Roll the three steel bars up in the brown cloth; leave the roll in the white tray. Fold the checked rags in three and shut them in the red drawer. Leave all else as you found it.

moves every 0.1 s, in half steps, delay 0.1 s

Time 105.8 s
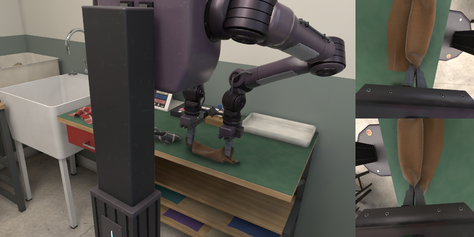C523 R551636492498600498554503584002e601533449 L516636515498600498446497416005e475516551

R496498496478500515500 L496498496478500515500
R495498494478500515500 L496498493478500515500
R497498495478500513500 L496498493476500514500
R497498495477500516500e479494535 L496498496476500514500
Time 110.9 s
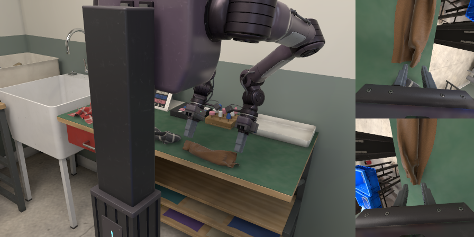C523 R560634493476590463549544576030e595523464 L513634524476590463451456424031e474521551

R488500488527500482500 L496498482527500482500
R485500487527500482507 L496498482527500482506
R485500487525500483500 L494500483527500482500
R488498488525500483505 L494500483525500483505
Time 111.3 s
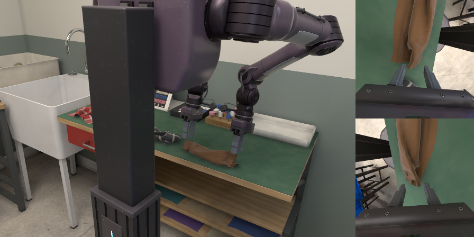C523 R558634491487597480553523582043e600521458 L512634521487597481447477418043e468519553

R488498490524500486500 L495498485523500484500e496494502
R488498490521500488500e506496490 L497498486520500486500
R491498491515500490500 L497498490515500490500
R496498496510500493500 L497498495509500496500
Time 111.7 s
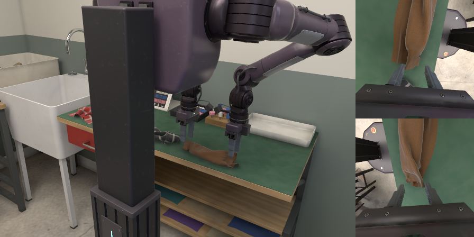C523 R555633489498600497554504584048e603520453 L512634518498600497446497416048e466518554

L498500496504500498500
L498500496502500499503
hold
L497498499
